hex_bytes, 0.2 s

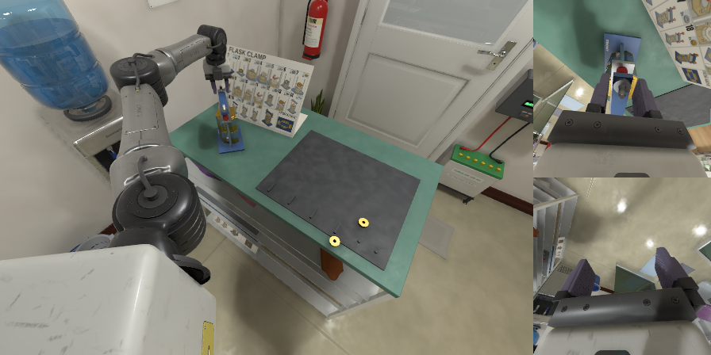R 357 374 -369, 0 100 0, 12 0 -99, 94. L -180 458 791, 0 100 0, 99 0 16, 37. Base. Head 83 53. Camera 674, 0 80 61, 100 0 0

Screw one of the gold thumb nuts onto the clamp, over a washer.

8008008008008008000007F57FE74D80080080099E800800800800800
